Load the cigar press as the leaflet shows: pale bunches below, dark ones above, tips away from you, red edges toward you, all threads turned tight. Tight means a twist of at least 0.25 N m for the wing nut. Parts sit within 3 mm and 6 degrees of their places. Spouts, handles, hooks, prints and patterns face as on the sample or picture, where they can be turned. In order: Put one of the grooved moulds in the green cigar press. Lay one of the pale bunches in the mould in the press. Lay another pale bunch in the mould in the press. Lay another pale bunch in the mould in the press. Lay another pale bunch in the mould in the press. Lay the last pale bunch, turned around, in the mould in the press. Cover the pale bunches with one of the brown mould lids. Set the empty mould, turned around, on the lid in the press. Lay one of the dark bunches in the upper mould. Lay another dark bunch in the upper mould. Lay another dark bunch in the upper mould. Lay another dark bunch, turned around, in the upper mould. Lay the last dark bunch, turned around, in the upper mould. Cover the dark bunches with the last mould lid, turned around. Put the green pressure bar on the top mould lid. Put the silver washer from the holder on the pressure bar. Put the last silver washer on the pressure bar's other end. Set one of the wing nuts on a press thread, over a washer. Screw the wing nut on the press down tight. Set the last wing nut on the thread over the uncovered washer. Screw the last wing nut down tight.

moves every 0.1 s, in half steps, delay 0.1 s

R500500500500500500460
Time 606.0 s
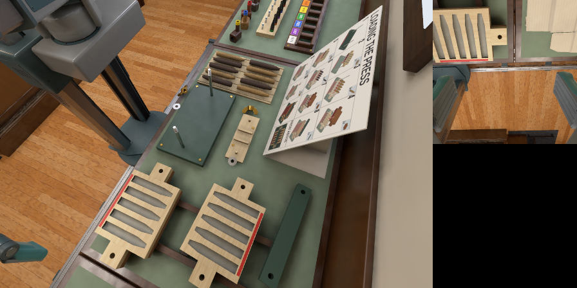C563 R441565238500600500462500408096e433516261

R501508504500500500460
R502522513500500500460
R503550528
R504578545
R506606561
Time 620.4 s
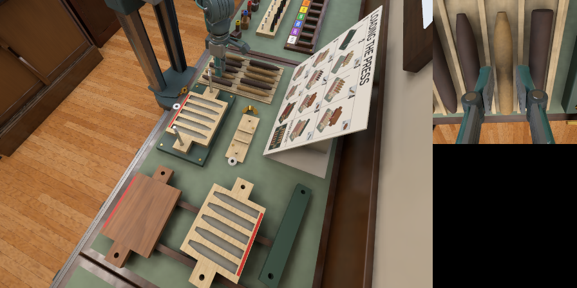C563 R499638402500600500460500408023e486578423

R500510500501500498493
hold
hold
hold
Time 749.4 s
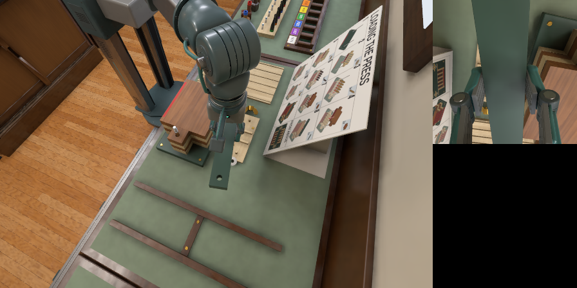C563 R502606313500600499401500516040e490551335

hold
hold
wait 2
B499504498
B499513492
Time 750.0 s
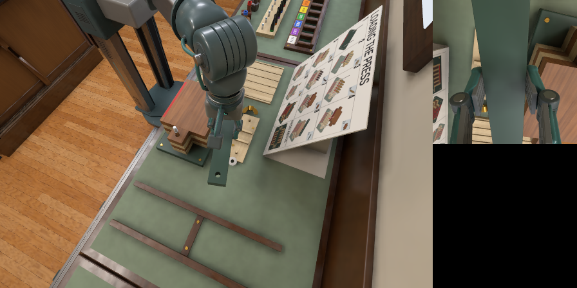C563 R502606314500600500401500515040e490551336

B498526484
B495539475
B493551469
B492559464
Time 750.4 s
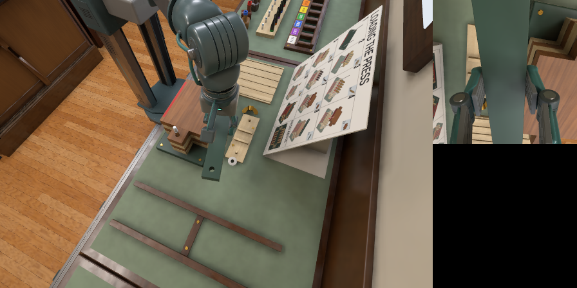C563 R498606319500600500402500519040e487551341

B490562461
B487562460
B486560461
B486554465
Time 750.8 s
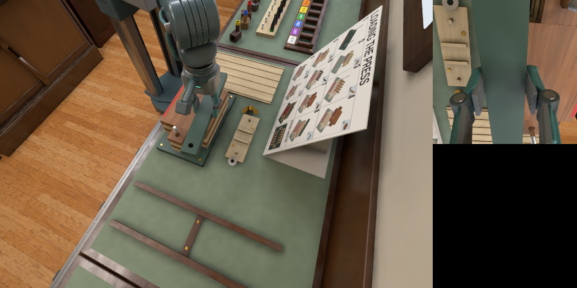C563 R488606333500600500405500530040e479551357

B487545471
B489533478
B493521486
hold
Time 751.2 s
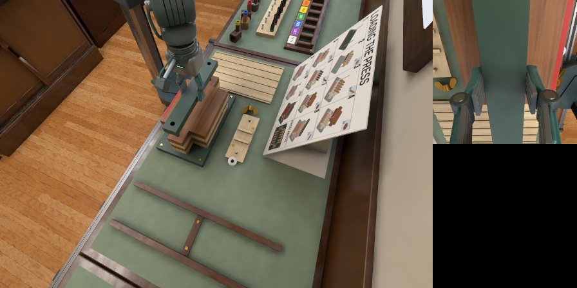C563 R479606347500600500408500539040e472551371

hold
hold
hold
hold
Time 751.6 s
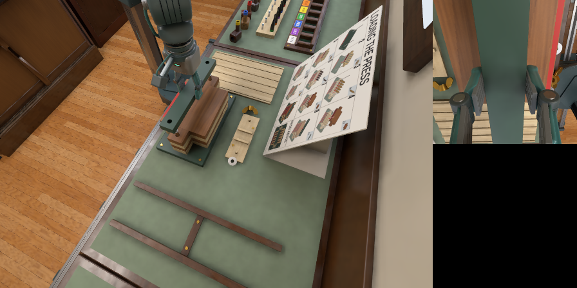C563 R478606348500600500408500539040e472551372

hold
hold
hold
R502498501
R504502501
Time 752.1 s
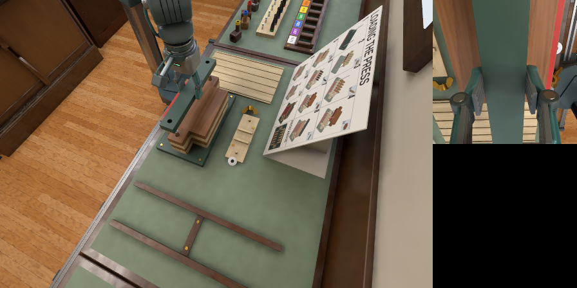C563 R478606348500600500408500539040e472551372

R506506500502498501500
R506512500
R504518499
R502528501
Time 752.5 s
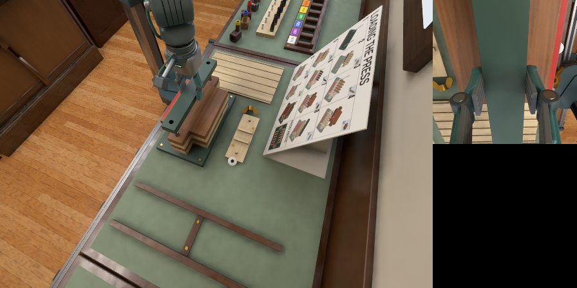C563 R479607348500600500408500539040e473552372

R499540502
R499548502
R500548500
R500536500
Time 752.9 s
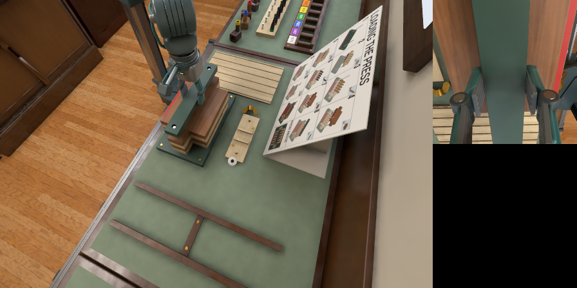C563 R479613348500600501408500539040e473557372

R500524500
hold
R499506502500500500510
hold
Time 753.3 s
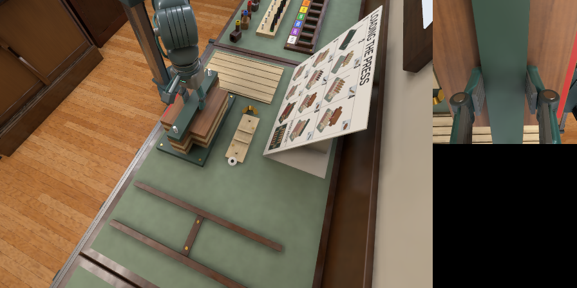C563 R479618348500600501408500539040e473562372

hold
hold
hold
hold
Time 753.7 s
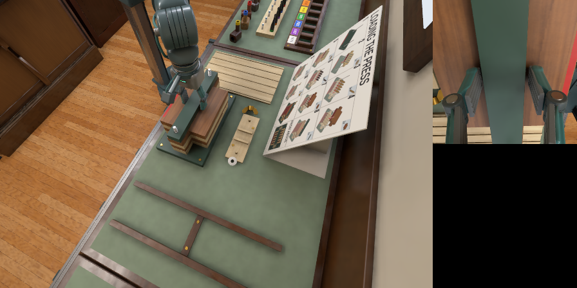C563 R479618348500600501408500539050e473562372

R500498500
R500490500
R503478499
R507456492504500499500
R513442479508500496500
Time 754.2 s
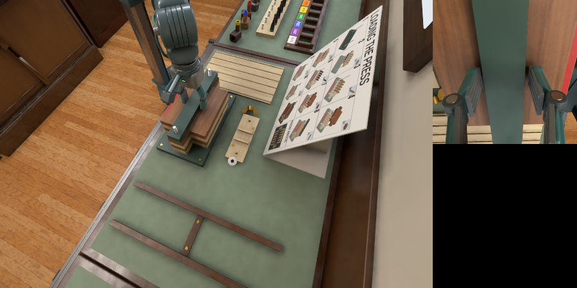C563 R479617348500600501408500539050e473561372

R529446455514500494500
R543464432520500492486
R560492406522500490500
R572520389524500491500
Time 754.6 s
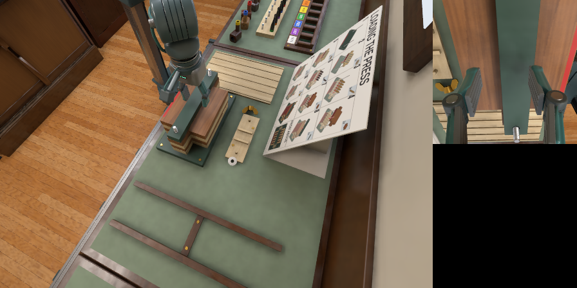C563 R482609343502600506408500539049e475554363

R579538378524500491500
R581550373525500489500
R579562378525500489500
R569574390525500489500
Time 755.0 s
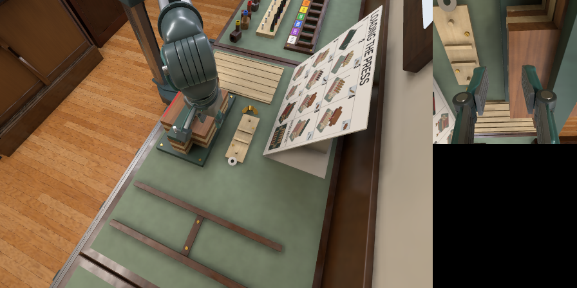C563 R494613325507598519408499539036e483559338

R558590412525500489500
R545600433522500490500
R529594457518500491500
R517576474513500494500
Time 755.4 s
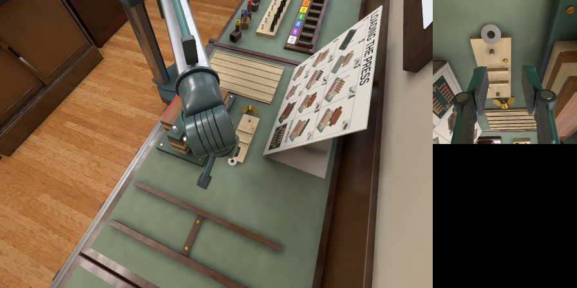C563 R504626309513594532408500538036e490572315

R508548488
hold
hold
hold
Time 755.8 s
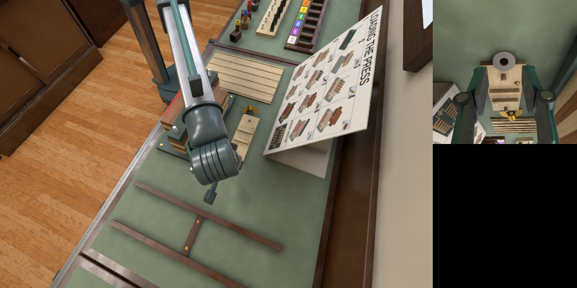C563 R506636306515591537408500538036e491582309

hold
R499504502
R501508503
R502518507503502499500
R503524509
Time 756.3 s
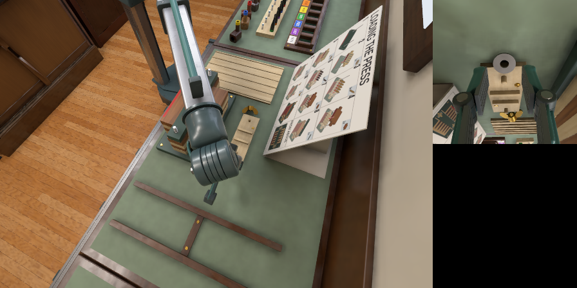C563 R506637306516591537408500538036e491583309

R505530512
R505530512
R505526510
R504520508
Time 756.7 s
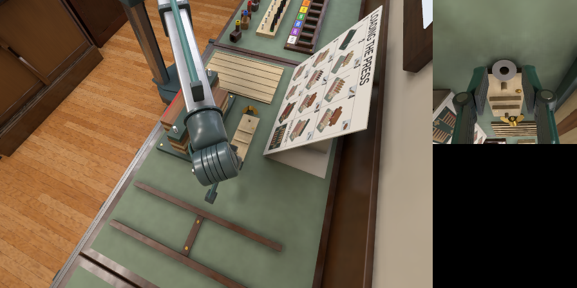C563 R506640308516591538408500539036e491587310

hold
hold
R499502502
R499502502500500500464
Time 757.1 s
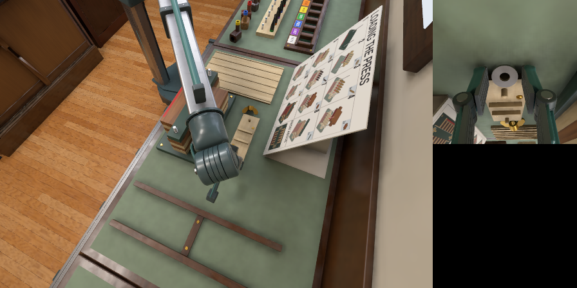C563 R507643309516591538408500539036e491589311

hold
hold
hold
hold
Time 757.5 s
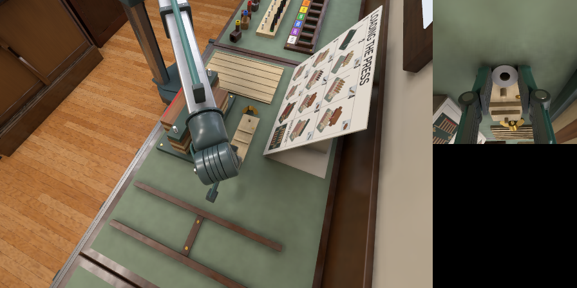C563 R506643309516591538408500539027e491589311

hold
R502498501
R502488501
R500462500496500501500
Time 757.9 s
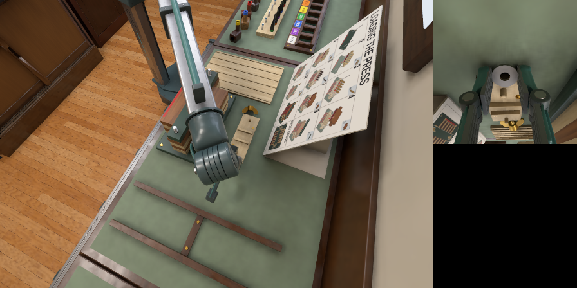C563 R507643309516591538408500539027e491589311

R497426501491500503500
R487396502486500506500
R475378507480500508500
R453376514478500510500
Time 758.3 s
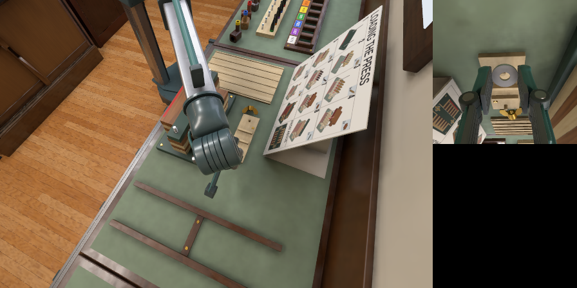C563 R506632309515593534408500539027e491580313

R430386522478500510500
R407400529478500510500
R390414534476500509500
R383426538475500511500
